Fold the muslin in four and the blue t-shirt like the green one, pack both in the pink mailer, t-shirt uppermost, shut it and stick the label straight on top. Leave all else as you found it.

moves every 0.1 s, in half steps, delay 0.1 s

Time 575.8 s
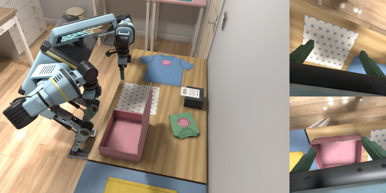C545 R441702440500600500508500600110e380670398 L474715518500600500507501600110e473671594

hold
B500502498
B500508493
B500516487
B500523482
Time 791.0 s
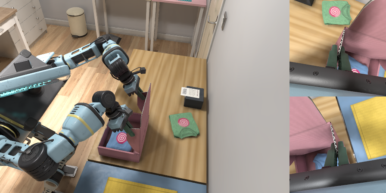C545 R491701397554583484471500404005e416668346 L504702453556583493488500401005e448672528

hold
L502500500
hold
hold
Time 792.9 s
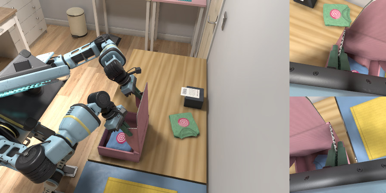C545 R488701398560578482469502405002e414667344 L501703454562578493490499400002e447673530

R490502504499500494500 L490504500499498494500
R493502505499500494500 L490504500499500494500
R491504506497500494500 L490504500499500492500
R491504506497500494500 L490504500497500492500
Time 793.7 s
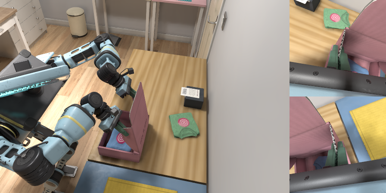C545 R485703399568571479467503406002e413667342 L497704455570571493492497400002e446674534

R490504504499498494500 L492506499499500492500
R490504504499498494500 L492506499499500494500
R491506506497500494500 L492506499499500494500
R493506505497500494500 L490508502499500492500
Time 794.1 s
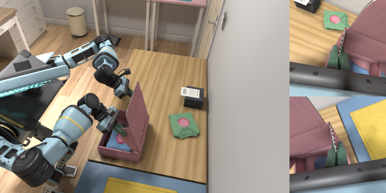C545 R483704399571567478467504406002e412668341 L496705455574567492493497400002e446674535

R493506505497498494500 L490508502499500492500
R490506504499498494500 L492508499499502494500
R490506504499500494500 L492508499499502494500
R490506504499500494500 L492508499499500494500
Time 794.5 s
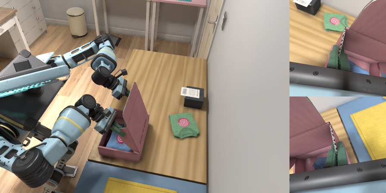C545 R481705400575562477467505406002e412668341 L494706455578562492493496400002e446675536

R492506503497498494500e498496500 L492508501499500494500
R492506503497498496500e498496498 L492508501501502494500
R492506503499498494500e498496500 L492508501501502494500
R490506504499498494500e498496500 L492508501499500494500
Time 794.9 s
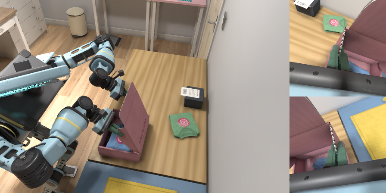C545 R479706400578558476467505406002e412668340 L492707456581558491492495400002e446676537

R490506504497498494500e500500500 L492510501499500494500
R490506504497498494500 L492510501501502494500e498500502
R492506503499498494500 L492510501501502494500e498498502
R492506503499498496500 L492510501499500494500
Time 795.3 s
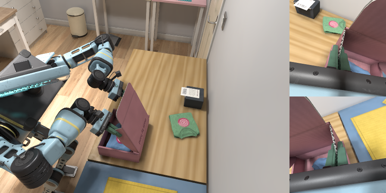C545 R477707400581553476468505405002e412667340 L490708456584553490491495401002e446677538

R492506503499498496500 L492510501499500494500
R491506506499498496500 L492510501501502494500
R491508506499498496500 L492510501501502494500
R493508505499498494500 L492510501501500494500
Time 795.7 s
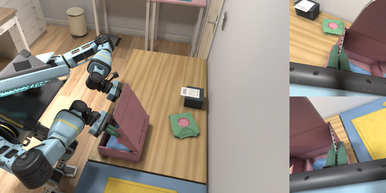C545 R476708400584548476469506405002e412668340 L489709456587549488490494401002e445678539

R492508503497498496500 L492510501501500494500
R492508503497498496500 L494510501501502494500
R492508503499498496500 L494512501501502494500
R492508503499498496500 L494512501501500494500
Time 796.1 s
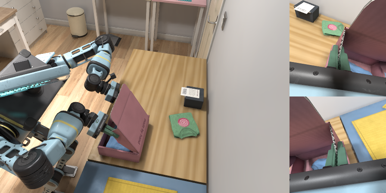C545 R474709401587543475470506405002e413669340 L487711457589544487489494401002e446679540

R492508503497498496500 L494512501501500494500
R492508503497498496500 L494512501501500494500
R492508503499498496500 L494512501501500494500
R492508503499498496500 L494512501501502494500
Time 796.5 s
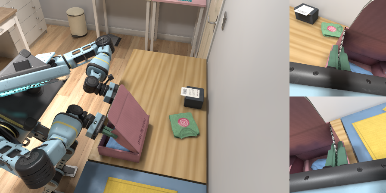C545 R473711401589538475471506404002e414670341 L486712457591538487488494401002e446681540

R492508503499498496500 L494512501501502494500
R492508503499498496500 L494512501501500494500
R492508503499498496500 L494512501499500496500
R492506503500498498500 L496510501499500496500
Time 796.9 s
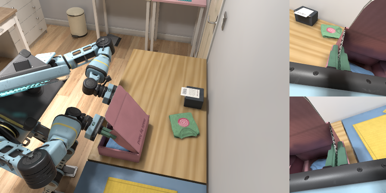C545 R471712401591533475472506404002e415671342 L484713458593533486487494401002e446683540

R494506503500498500500 L498510500502500498500
R496504503500498500500 L498508500
hold
hold
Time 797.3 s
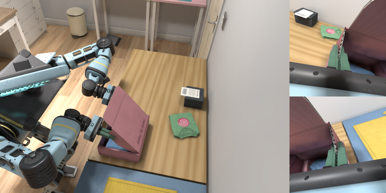C545 R470713401592530476473506404002e415672342 L483714458594530485486494401002e447684540

R496502503500500502522
R495500505
R491498506
R490496502
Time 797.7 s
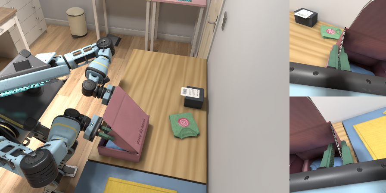C545 R470713402592530475473505404024e415672343 L483714458594530485486494401002e447684540

R494498501
R498500500
Re498494500
Le500492500
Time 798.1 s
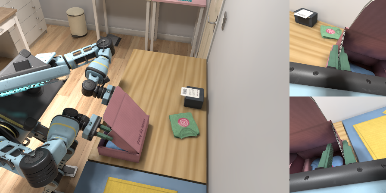C545 R468713402592531476473505404024e415672343 L483714458594530485486494401002e447684540

hold
hold
hold
hold
R488496502
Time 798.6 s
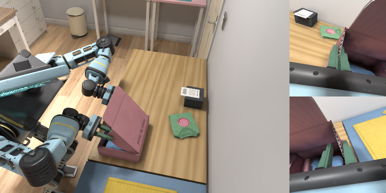C545 R468713402592531476473505404024e415671343 L483714458594530485486494401002e447683540

R475490506500498500500
R467488510498496500500
R465488510496494503500
R465486510495490505500
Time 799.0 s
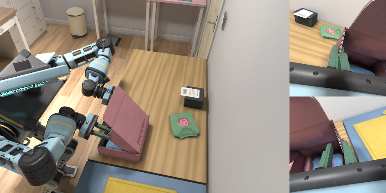C545 R464711404592531477474505403024e415670343 L483714458594530485486494401002e447683540

R469484509495488507500e483476495
R475484508493488507500
R479482506491486508500
R480482503491482508500
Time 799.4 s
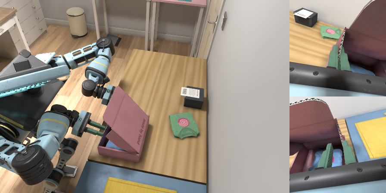C545 R457708406593534483482500402024e412665342 L483714458594530485486494401002e447683540

R480480503489480508500
R483480505490480510500e474496466
R485478507488478512500e479514463
R485478505486476513500e481522461
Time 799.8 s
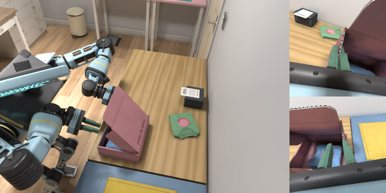C545 R452703407592539494497491400024e406662336 L483714458594530485486494401002e447683540

R484476503486476513500e479520461
R484476503486474513500e479524461
R489474504486472513500e478522465
R494472503486472513500e475510472
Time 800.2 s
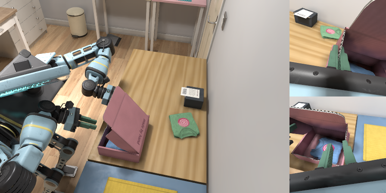C545 R448698408588547506517481403024e402667327 L483714458594530485486494401002e447683540

R497470505486470513500e480512475
R501468506484470513500e491516483
R505468505484470513500
R509466507484470515500
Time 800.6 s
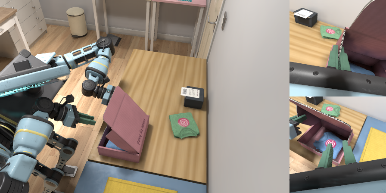C545 R447691408580557519540473412024e398670322 L483714458594530485486494401002e447683540

R511466506484470515500
R511468506484470513500
R513470506484472511500
R515474508486472511500
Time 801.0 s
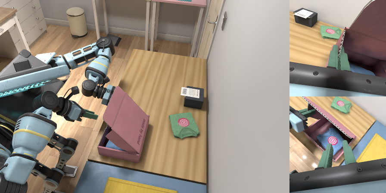C545 R449684410568568529561469427024e397669322 L483714458594530485486494401002e447683540

R515480508486474513500
R515486508486476513500
R515488508488478510500
R516492509489480508500
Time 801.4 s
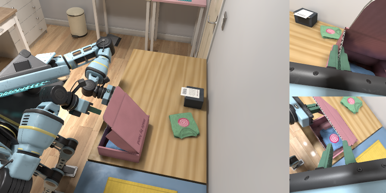C545 R452679412555577533577468445024e401668326 L483714458594530485486494401002e447683540

R518494511489480508500
R518496513489482508500
R519498515491484508500
R521498515491486508500
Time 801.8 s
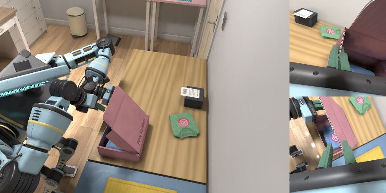C545 R456677414545583534587470460024e405667332 L483714458594530485486494401002e447683540

R519498515493488507500
R519498515493488505500
R517500515493488505500
R517500515495490505500
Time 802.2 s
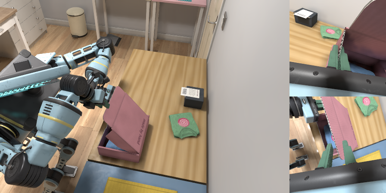C545 R460677417537587533592472471024e410666338 L483714458594530485486494401002e447683540

R516500511494492503500
R509502507496494501500
R502500502500498500500
hold
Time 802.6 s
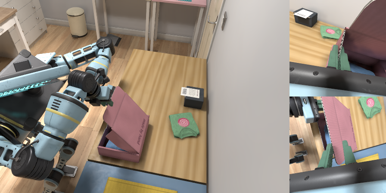C545 R463677420532589532594474478024e412665343 L483714458594530485486494401002e447683540

hold
R513500502500500500530
R525502502
R535504502
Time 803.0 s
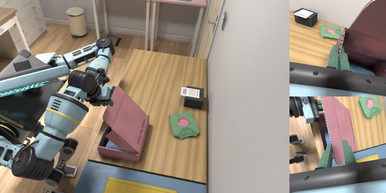C545 R464677420532589533594474478030e413665344 L483714458594530485486494401002e447683540

R541504503
R538514506
R530526507e508504511
R521528507e505506503
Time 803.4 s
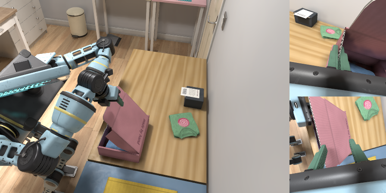C545 R472678421532589533594474478054e415666347 L483714458594530485486494401002e447683540

R511522504e504508499
R504514501e504508499
hold
hold
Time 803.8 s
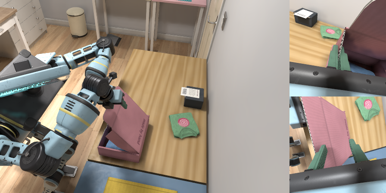C545 R474683422532589533594474478054e416668348 L483714458594530485486494401002e447683540

hold
R498502500
R496504501
R496506501
R494506503
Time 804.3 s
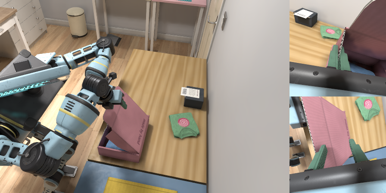C545 R474683422532589533594474478054e416668347 L483714458594530485486494401002e447683540

R492506503500500498500
R492506501
R492506501
R490506502500500498500
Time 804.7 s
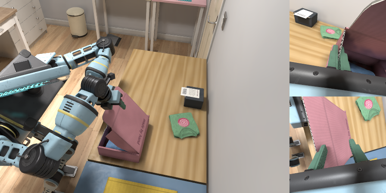C545 R473685422533589533594473478054e416668346 L483714458594530485486494401002e447683540

R490506502
R490508502498500498500
R490508502498500498500
R490508502500498498500
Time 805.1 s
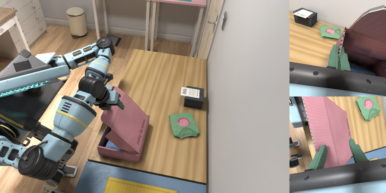C545 R471686423535588532593471478054e415669345 L483715458594530484485494401002e447684540

R490510504500498498500
R490512504
R490512502498500498500
R492514501
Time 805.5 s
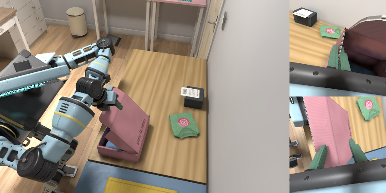C545 R469687423536587532593469478054e415669344 L483715457594530484485494401002e447684540

R494514501500500498500
R494516501499500496500
R494516501
R496518501498500498500
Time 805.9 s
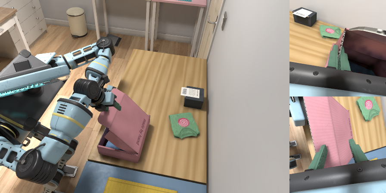C545 R468689423539587532592467478054e414670342 L483715457594530484485494401002e447684540

R498518500497500496500
R498518500
R498518500498500498500
R500518500497498496500
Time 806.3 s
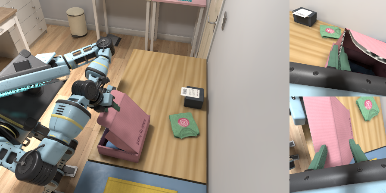C545 R467691424541586531591465478054e414671341 L483715457594530484485494401002e447684540

R500520500
R502520498499500496500
R502518498
R502516498497500496500
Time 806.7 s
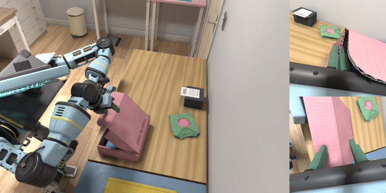C545 R466693424543585531590462479054e414672340 L483715457594530484485494401002e447684540

R502516500
R504516497498500498500
R504520497498500498500
R506522497497500496500
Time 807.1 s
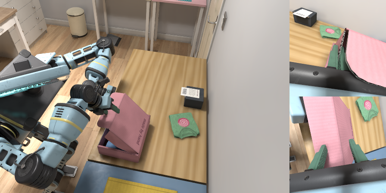C545 R466695424544584531590461479054e414673340 L483715457594529484485495401002e447684540

R502500500500500500500 L502500500500500500500
R502498500498500502500
hold
hold
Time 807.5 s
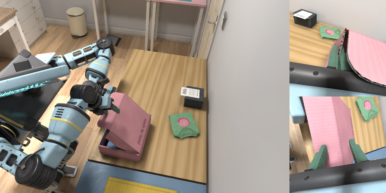C545 R466694424544584531590461479054e414673340 L483715458595528484485495401002e447684540

hold
hold
L500500500500500502522
R502504500498500498500
R502504500
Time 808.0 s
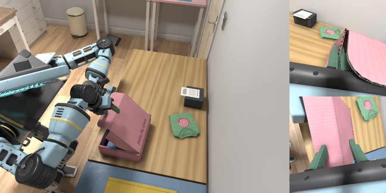C545 R466695424544584530590461479054e414672340 L483715458595528484485495401009e447684540

hold
hold
R498504500 L495496495496500503500
R494504501 L490490488492502503500
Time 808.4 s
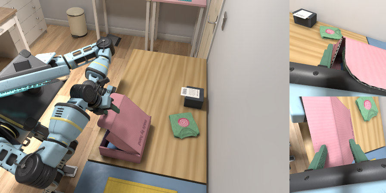C545 R466695424544584530589460479054e414672340 L483715457594529484485495401024e447684540

R494504501 L489488486490504502500
R496506501 L491488485488504502500
L491488485487506504500
R501508504 L491490485487506504500
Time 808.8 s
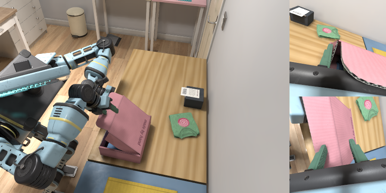C545 R465694424544585530589460480054e413672339 L481714455594529480483489402025e447684540

L493490485485508505500
L491490483481510505500
R503512506 L489486484479510506500
L489486482477512508500e491502516
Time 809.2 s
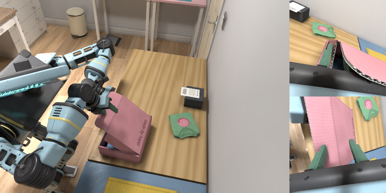C545 R464694424544585530590461480054e413672339 L481713453592528474480480404026e446686541

L486484480477512508500e491502520
L487484482475512508500e491508520
L489486484475512508500e490510522
R503510504 L491482485473512507500e488508526
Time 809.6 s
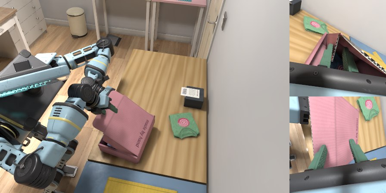C545 R464694424544585530590461480054e413672340 L479711450589527464474466410025e445688544

R500508502 L493490493473512509500
L496490503475512508500
L506492537477512506500
R500502502 L519494574479512506500e413526608
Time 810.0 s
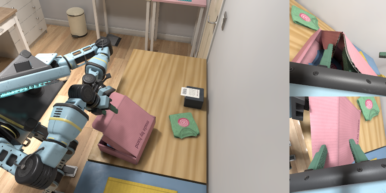C545 R464695424544585530589460480054e414672339 L478708449585524452470448420025e442691551

R498504502 L523496585483510507500e402522604
L520500572489508508500e417512573
L520508547504508513500
R500502498 L520514531521506519500
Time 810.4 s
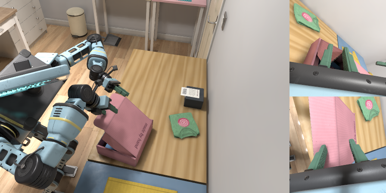C545 R464696425545584530589460480054e414672339 L482707465580521444467437430024e423695571

L518520523530506521500
R498504500 L516524522530506521500
R498506500 L516526520530506521500
R498506500 L514530520532506523500
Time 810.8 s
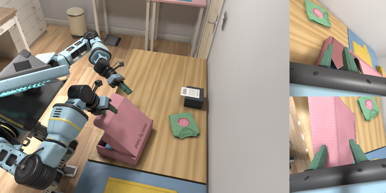C545 R464696424545584530589460479054e414672339 L486711471572543446472446421024e420691572

R498506500 L515532518532506521500
R496506501 L517532515530504521500
R496506501 L517532515530504521500
R496506501 L516532513530506521500e529476469
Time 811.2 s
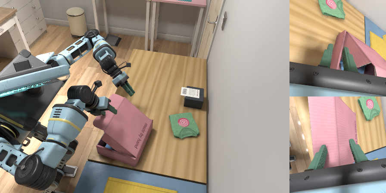C545 R463697425545584530589460479054e414673339 L489718475561565455476461411024e424687569

R496508501 L518530511530506521500e531474466
R496508499 L520528511530504519500e532474462
R496506499 L520524509527504518500e532478460
R496508501 L519522507525504518500
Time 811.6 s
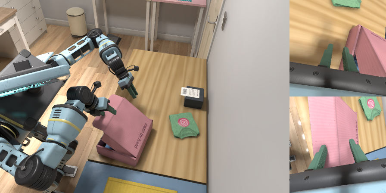C545 R462699425545584530589460479054e414673339 L493725477548582470477479405024e431682562

R496506501 L521518507525504518500
R496506501 L521516505525504516500
R496508501 L523510502521504515500
R496508501 L524508498514502512500
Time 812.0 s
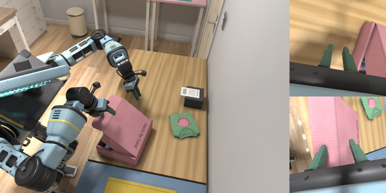C545 R461700425545584530589460479054e414674338 L498729479536592485475494403024e438678552

R496508501 L529506489508500509500
R496508501 L531506480505500505500
R496508501 L534504472503500504500
R496508501 L535504466501500504500
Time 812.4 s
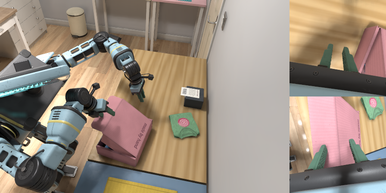C545 R460701425545584530589460479054e414675338 L504730477529595492475499403024e443677543

R496508501 L536502463501500504500
R496508501 L536502463501500504500
R494508501 L534502464501500504500
R494508501 L532502464500500502500
